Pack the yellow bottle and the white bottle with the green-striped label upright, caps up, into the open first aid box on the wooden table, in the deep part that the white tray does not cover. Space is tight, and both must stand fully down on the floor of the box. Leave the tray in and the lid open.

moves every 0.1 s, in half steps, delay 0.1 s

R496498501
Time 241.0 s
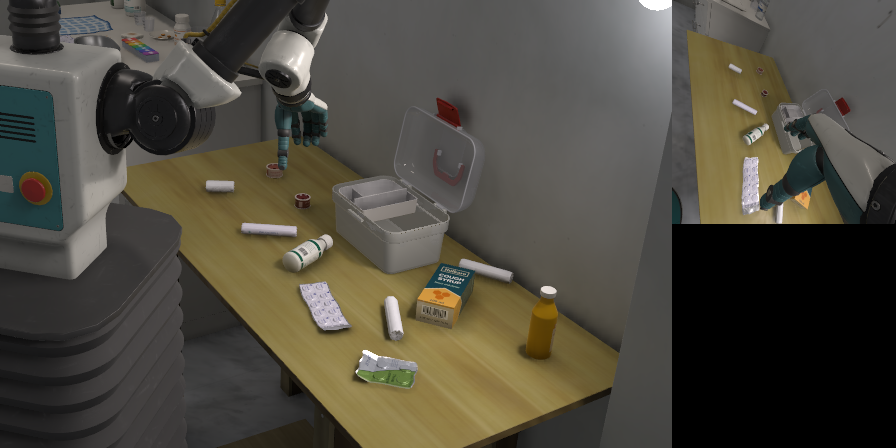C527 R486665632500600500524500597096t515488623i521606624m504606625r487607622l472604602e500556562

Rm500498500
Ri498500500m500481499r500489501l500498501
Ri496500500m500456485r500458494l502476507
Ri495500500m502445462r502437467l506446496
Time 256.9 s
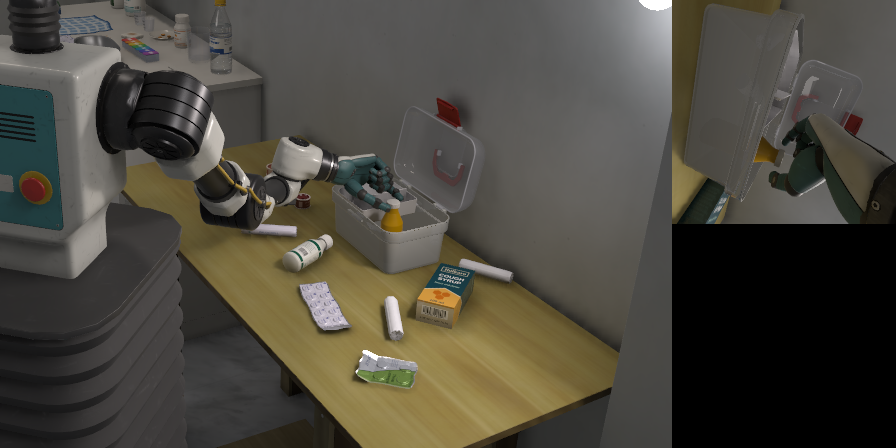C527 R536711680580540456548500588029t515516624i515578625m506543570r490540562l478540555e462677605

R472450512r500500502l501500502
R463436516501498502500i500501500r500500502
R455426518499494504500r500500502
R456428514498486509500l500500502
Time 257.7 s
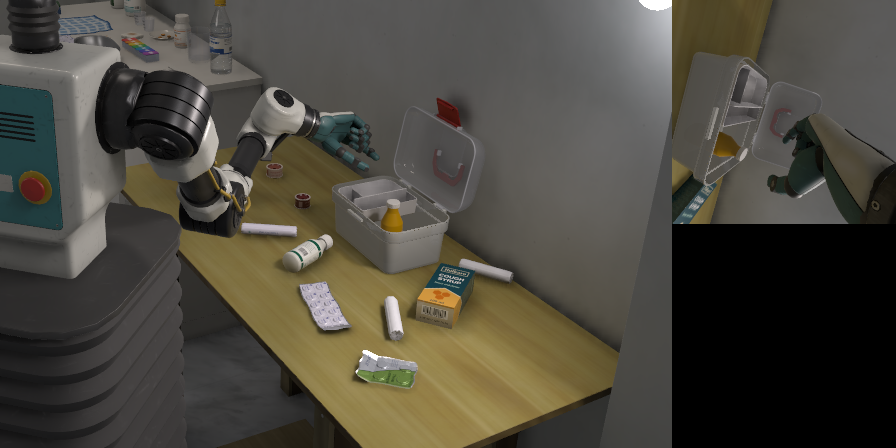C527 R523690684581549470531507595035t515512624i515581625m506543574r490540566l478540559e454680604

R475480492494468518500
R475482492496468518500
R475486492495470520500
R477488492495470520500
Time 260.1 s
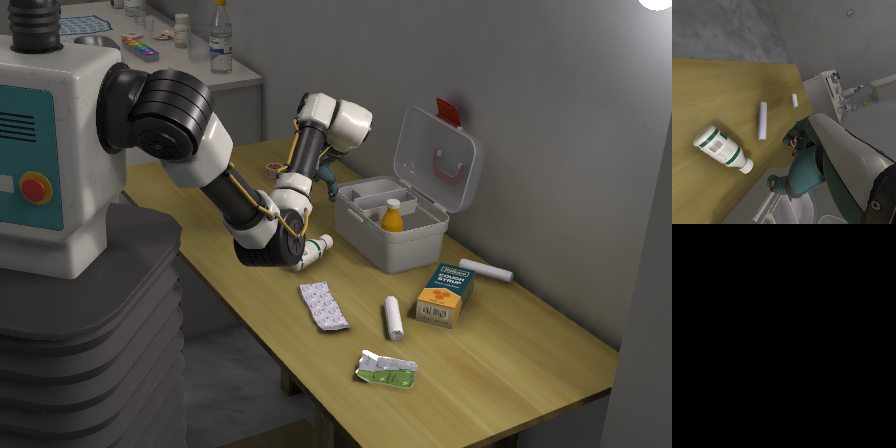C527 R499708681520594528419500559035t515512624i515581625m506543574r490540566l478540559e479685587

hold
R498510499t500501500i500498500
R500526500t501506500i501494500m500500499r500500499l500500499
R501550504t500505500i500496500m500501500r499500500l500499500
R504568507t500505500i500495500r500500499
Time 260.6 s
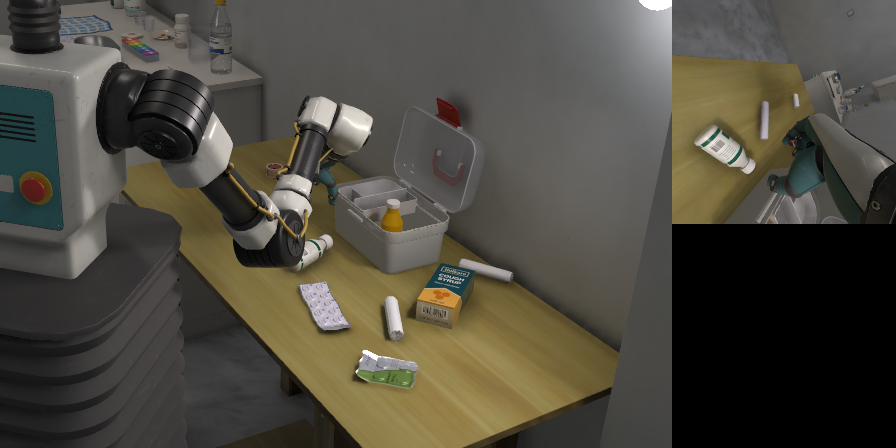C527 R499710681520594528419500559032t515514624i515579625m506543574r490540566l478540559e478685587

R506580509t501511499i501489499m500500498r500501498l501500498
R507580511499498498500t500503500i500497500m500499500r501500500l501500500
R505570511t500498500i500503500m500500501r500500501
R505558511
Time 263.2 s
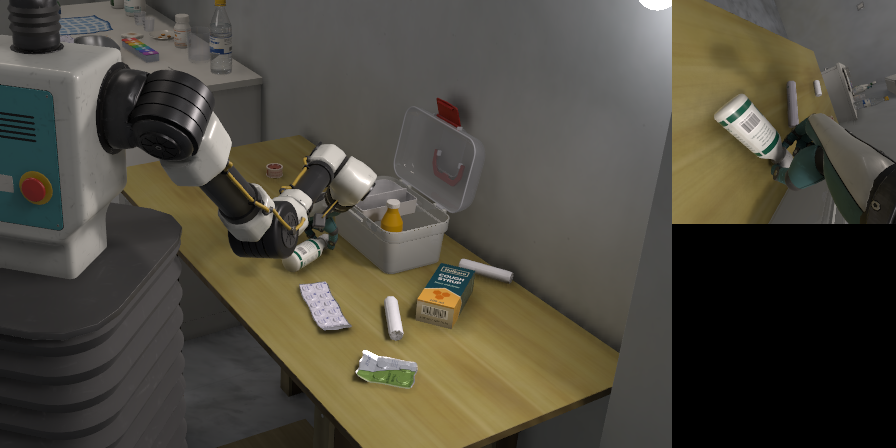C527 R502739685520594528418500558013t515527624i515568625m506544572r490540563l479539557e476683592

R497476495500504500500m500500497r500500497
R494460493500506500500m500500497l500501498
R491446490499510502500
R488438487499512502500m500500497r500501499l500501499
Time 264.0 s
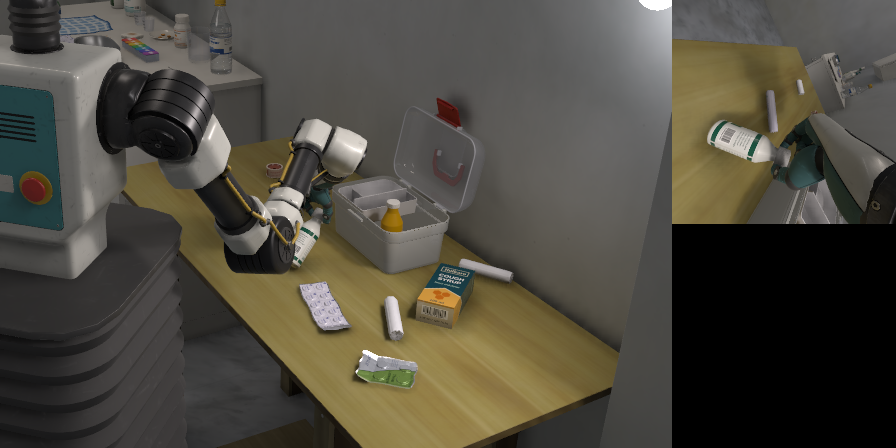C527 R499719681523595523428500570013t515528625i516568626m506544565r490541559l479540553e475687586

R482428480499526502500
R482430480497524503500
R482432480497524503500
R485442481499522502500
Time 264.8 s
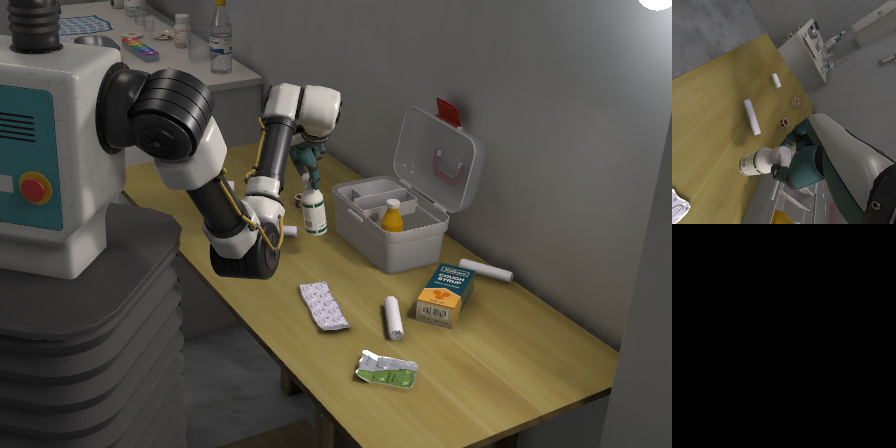C527 R494698674525596514451500587013t516528625i516568626m506544565r490541559l478541553e469690585

hold
R498496499
hold
Rt499506498r500501499
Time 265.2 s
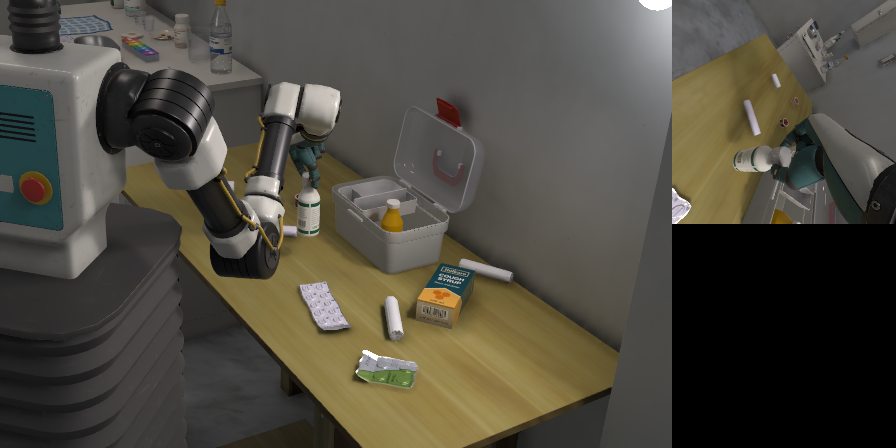C527 R494697674525596514451500587013t516528625i516568626m506544565r490541559l478541553e469690586

hold
R498494499t499507498i500493498
R498488499t500512497i501487497
R499480498501502498500t501517495i502483495m500501499
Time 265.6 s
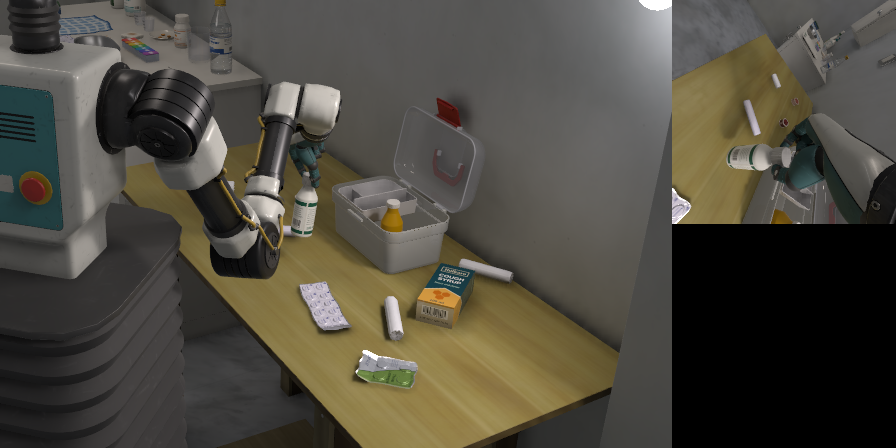C527 R494697674525596514451500587013t515528624i515567625m506544565r490542558l478541553e469690586

R504466499501504496500r500501499l500500499
R509448502503506495500t502518495i503483495m500501498r500501498
R522434506502510493500
R539430508504514491500
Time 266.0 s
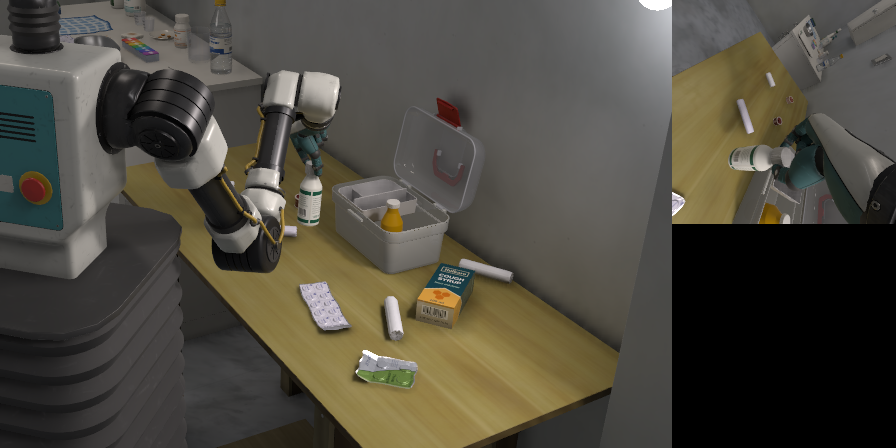C527 R496689675528595515454500589013t515528624i516567625m506545564r490543557l478541552e469688588

R557438512505514488500
R570446514505516488500
R581460516505516488500
R588470518505516486500
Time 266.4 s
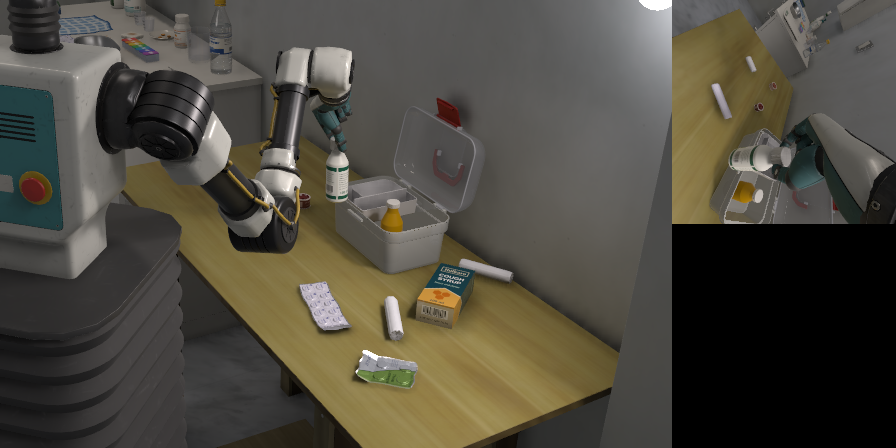C527 R510678678537592514464500593012t515528624i516567625m506545563r490543556l478541551e476682594

R592482519505514486500
R592486521503514489500
R590492519504512491500
R588496518504510491500
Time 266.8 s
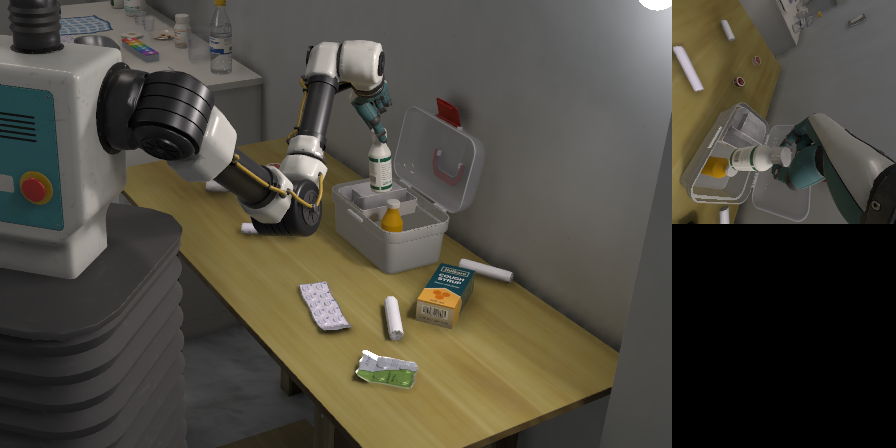C527 R530675682545589511474501597012t515528624i516567625m506545563r490543556l478541551e485675596

R577500517504508491500
R564498514502506493500
R544498509503506495500
R524496504
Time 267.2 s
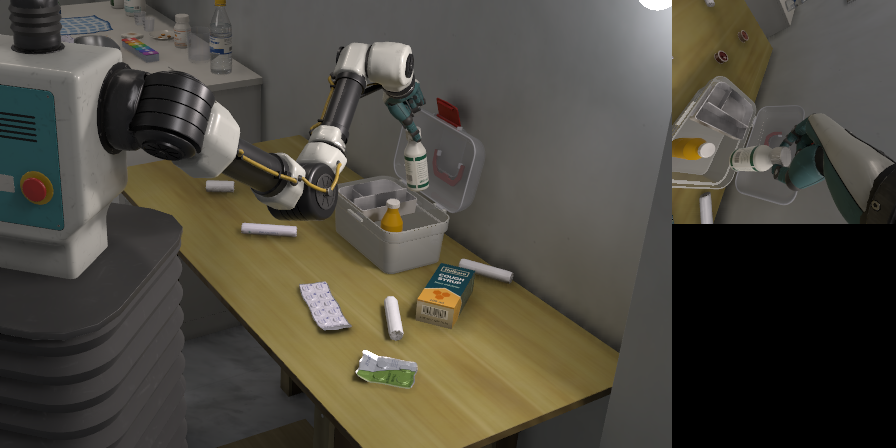C527 R546675685550586510480500598012t515529624i516567625m506545563r490543556l478541551e491669598

R509496502
R502494499499500498500
R498496499499500498500
hold
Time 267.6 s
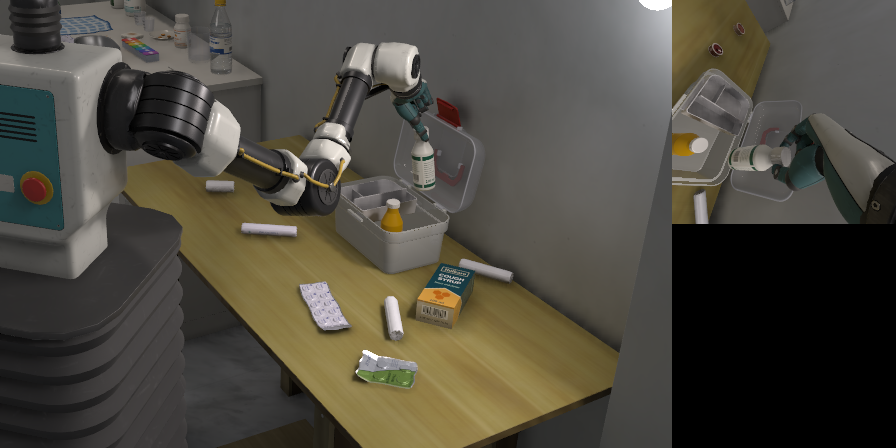C527 R549675686551586510481500598012t515529624i516567625m506545563r490543556l478541551e492667599

hold
hold
hold
R498496499501500502500
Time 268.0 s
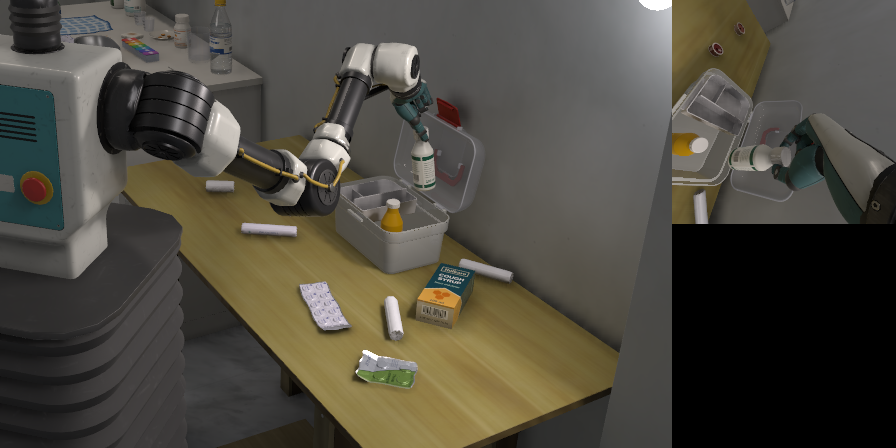C527 R549675686551585510481500598012t515529624i516567625m506545563r490543556l478541551e491667599

R498496499499500504500
R500494500498500509500
R502492499498500515500
R502492499497500521500
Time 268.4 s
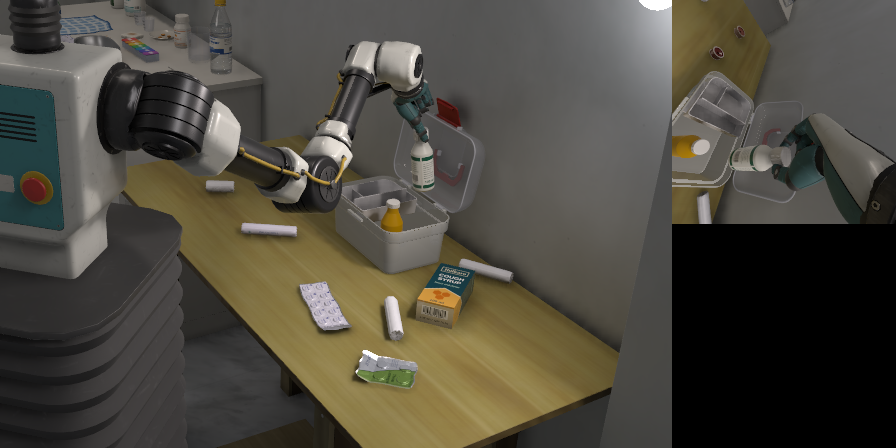C527 R549676686547588509481500598012t515529624i516567625m506545563r490543556l478541551e492666599

R502494501496500524500
R502494501497500519500t503517495l500501499
R502492499498500515500
R499494498499500511500
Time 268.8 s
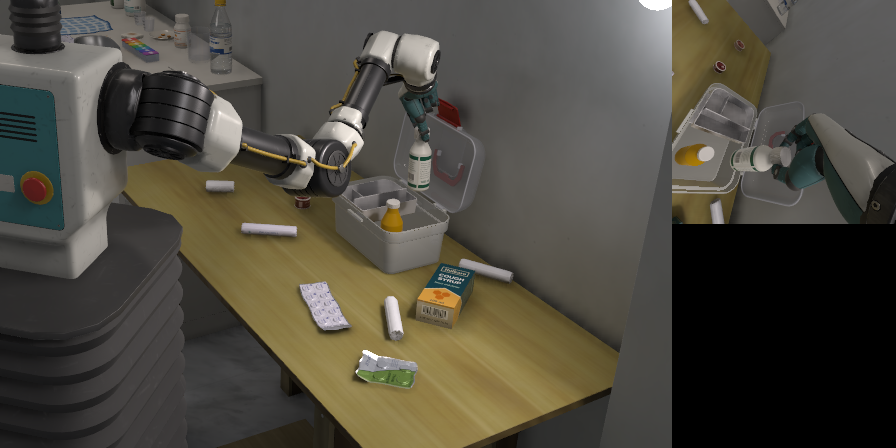C527 R549676687533594507481499598013t516528624i516567625m506545563r490543556l478542551e495660602

R498494499498500507500
hold
hold
hold
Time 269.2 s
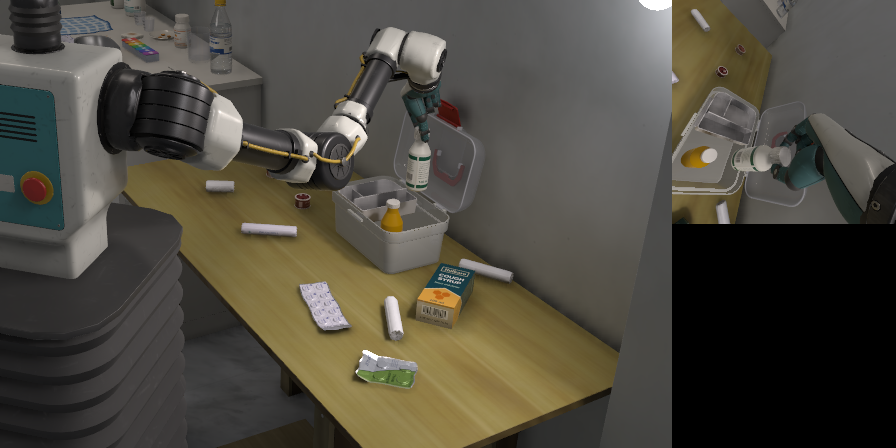C527 R549675687529596506481500598013t516528624i516567625m506545563r490543556l478542551e496657603

hold
hold
R498502499
R498514499
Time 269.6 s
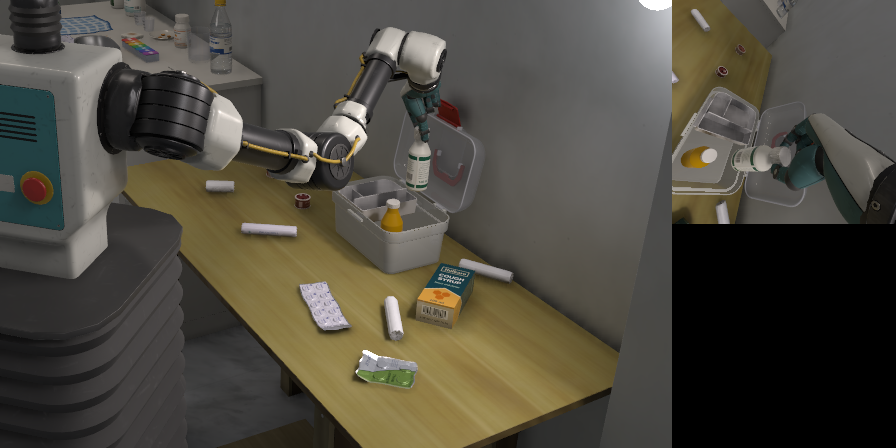C527 R549676687529596506481500598013t516528624i516567625m506545563r490543556l478542551e496657603

R498528499
R498540499
R499552498
R499562498
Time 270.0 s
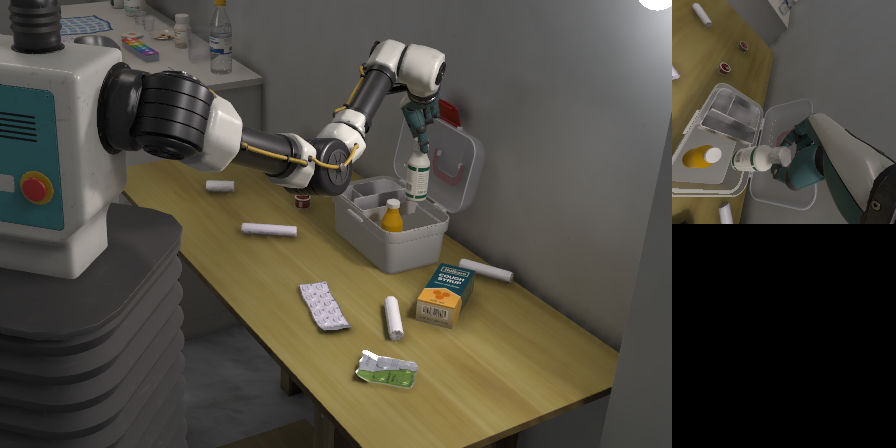C527 R550683687529596506481500598013t516528624i516567625m506545563r490543556l478542551e496659602

R498566499
R497566497t501517495
R497566497
R497566497
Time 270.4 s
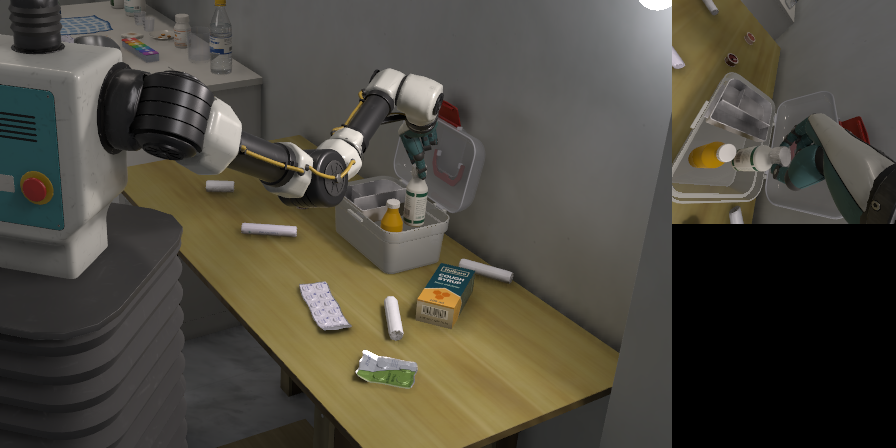C527 R550698687529596506481500598013t516528624i516567625m506545563r490543556l478542551e494663600

R498560499
R498552499
R496534499502500499500
R495520497
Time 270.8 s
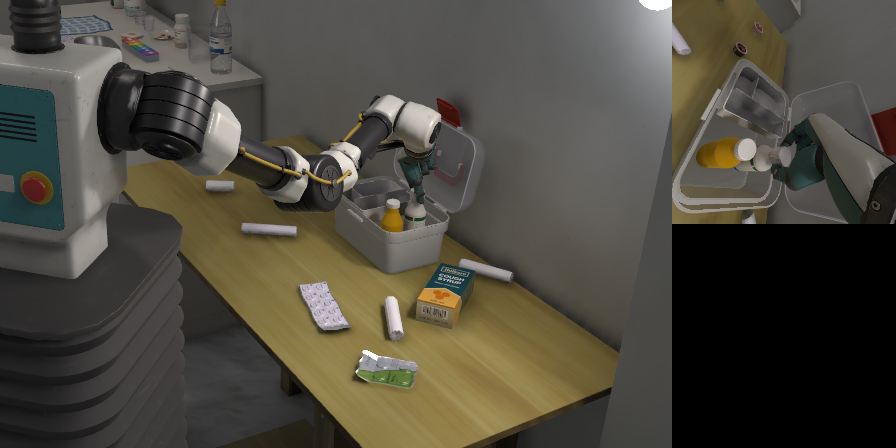C527 R550711687529596506481500598013t516528624i516567625m506545563r490543556l478542551e493666599

R497512497
R497510497
hold
hold
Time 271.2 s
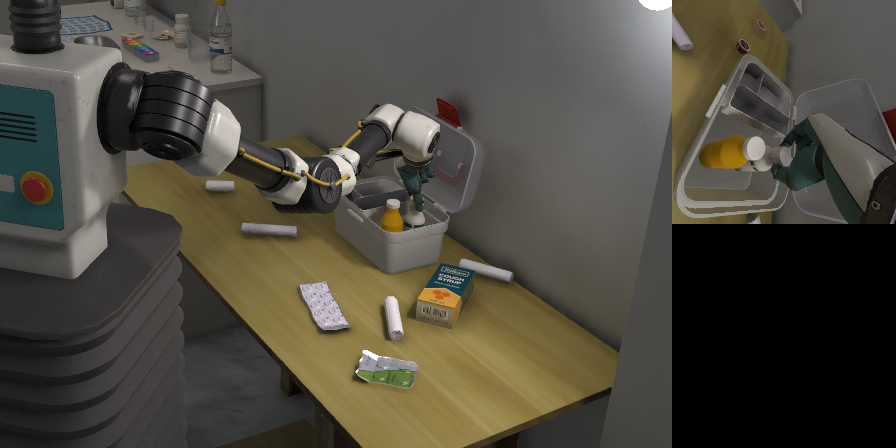C527 R550714687529595506481499598013t516528624i516567625m506545563r490543556l478542551e492666599

hold
hold
Rt500508498i501491498
R498496499t501500500i500499500
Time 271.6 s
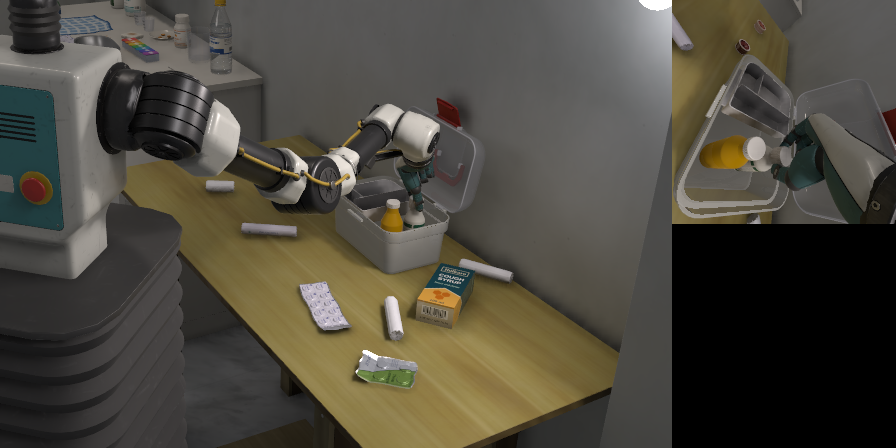C527 R550714687529595506481499598013t516528624i516567625m506545563r490543556l478542551e492666599

Rt500498500i500502500
Rt500496500i500504500
Rt500491500i500509500m500499503r500499502l500499501
Rt500491500m500499507r500500504l501497503
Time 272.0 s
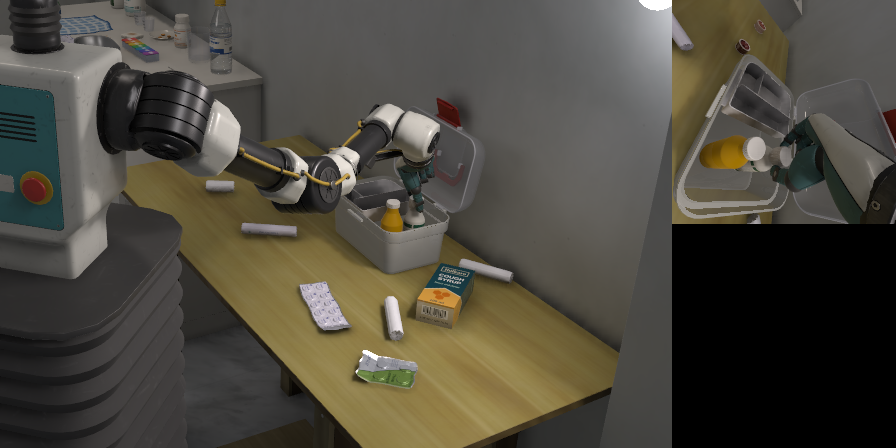C527 R550714687529596506481499598018t516525624i516570626m506545563r490543556l478542551e492666599

Rt499495500i499504500m500498507r500499504l501497504
Rm500500506r500498507l501499506
Rm500500504r500498505l501500505
R497494497m500500503r500499504
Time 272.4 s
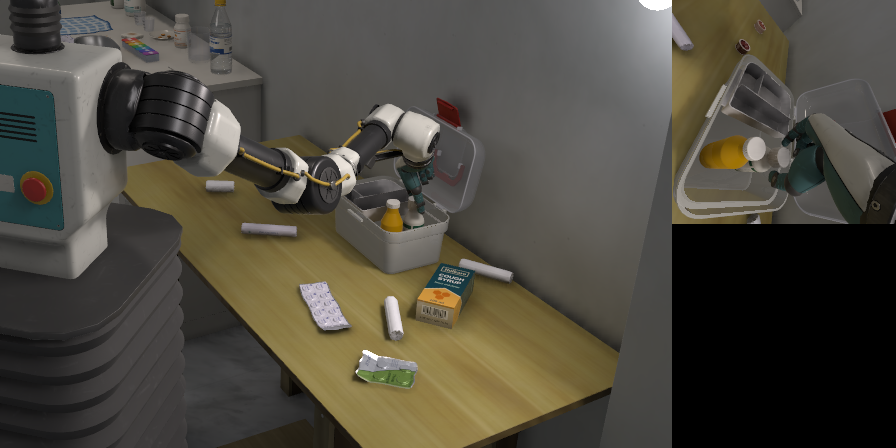C527 R550714687529596506481499598027t515518624i515576626m506544571r490541563l478539556e492666599

Rm500500502r500500502l500500502
R498494499
Rr500500501l500500501
hold
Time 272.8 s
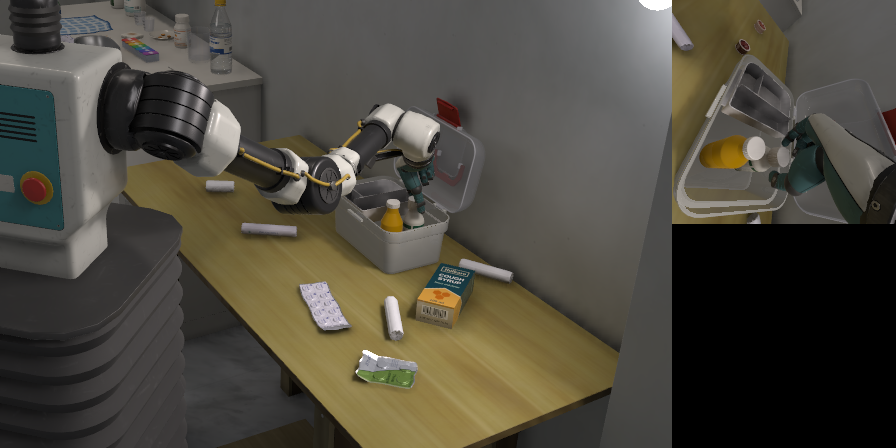C527 R550714687529596506481499598027t515518624i515576626m506544574r490540566l478539559e492666599

R495490497t500492500i500507500
R495480497
R493462496t500494500
R491442496
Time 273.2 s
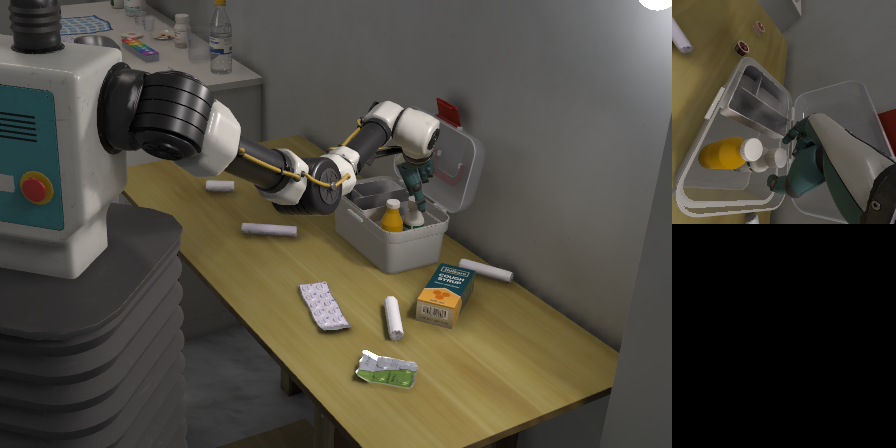C527 R549711687529596506481499598036t515511624i515582626m506544574r490540566l478539559e492667599

R483428492
R476418486
R464422474
R457432464
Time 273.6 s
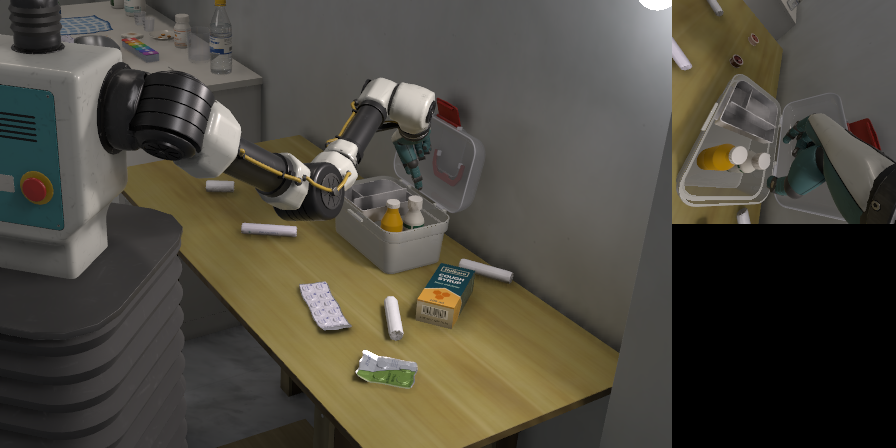C527 R546697685529595507481499598038t515511624i515583626m506544574r490540566l478539559e493668597

R459454461
R467470469
R476482480
R482488486
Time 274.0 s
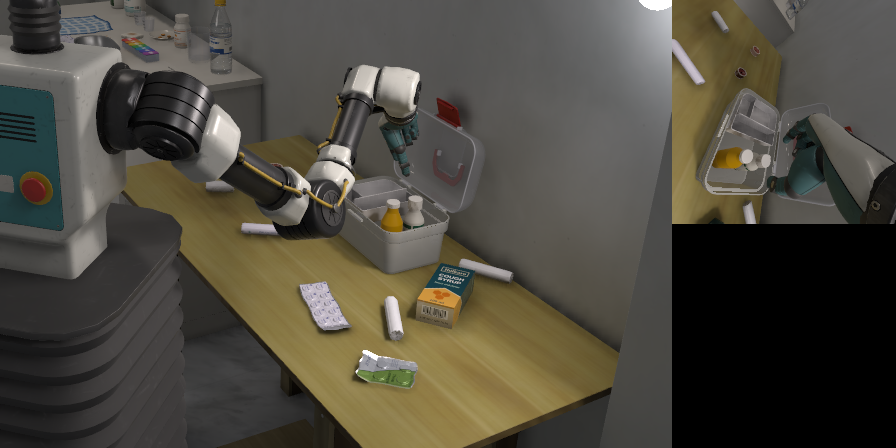C527 R538688678529595507481499598038t515511624i515583626m506544574r490540566l478539559e494673590

R489492490
R494494493
R497496497
hold
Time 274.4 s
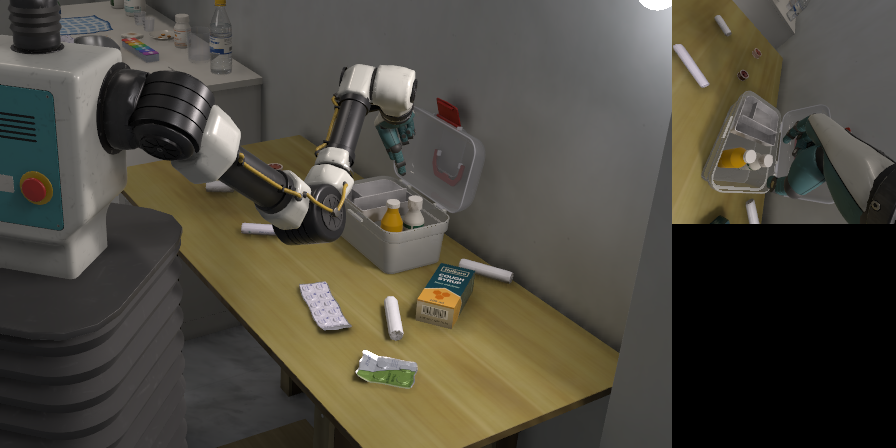C527 R537688677529595506481499598038t515511624i515583626m506544574r490540566l478539559e494674588

hold
hold
hold
R498498499
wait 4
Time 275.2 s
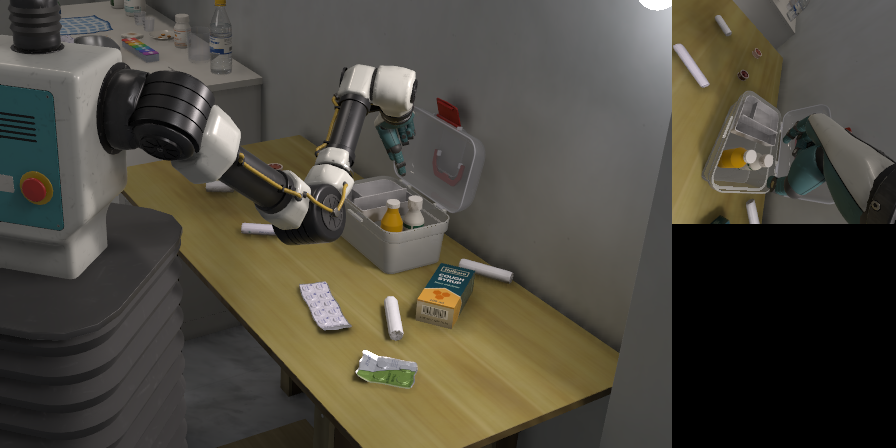C527 R537688677529596506481499598038t515511624i515583626m506544574r490540566l478539559e494674588

hold
hold
hold
hold
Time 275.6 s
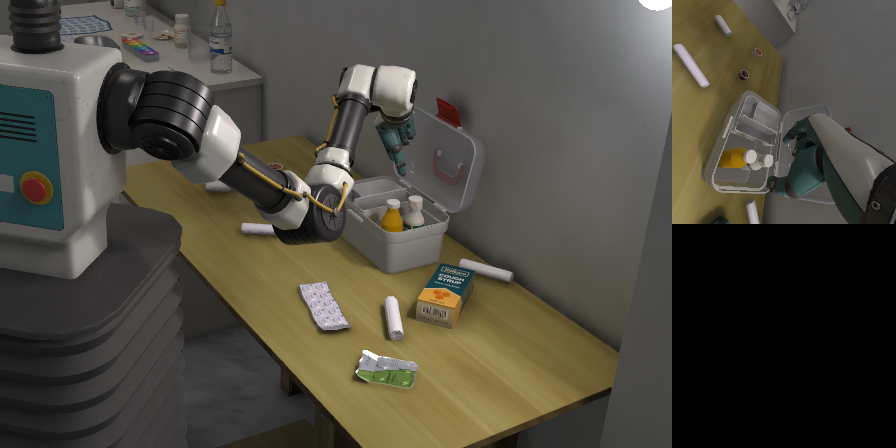C527 R537688677529596506481499598038t515511624i515583626m506544574r490540566l478539559e494674588

hold
hold
hold
hold
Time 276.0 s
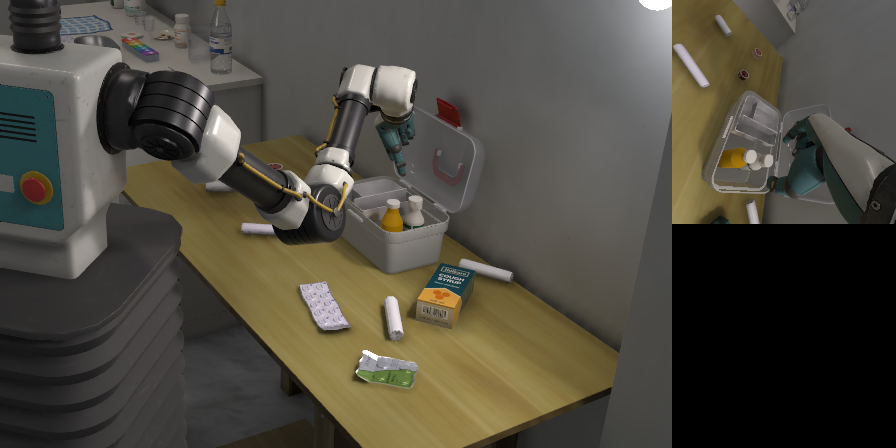C527 R537688677529596506481499598038t515511624i515583626m506544574r490540566l478539559e494674588

done
